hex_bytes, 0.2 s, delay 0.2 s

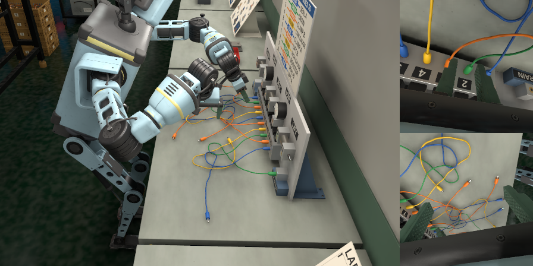R 19 675 997, 0 94 34, -100 -1 0, 110. L 229 819 1355, 49 87 6, -14 0 99, 28. Base. Camera 912, 1 60 80, 100 -2 0

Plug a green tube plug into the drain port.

8008008008008008000058A3A9D78969481155CBE2800800800
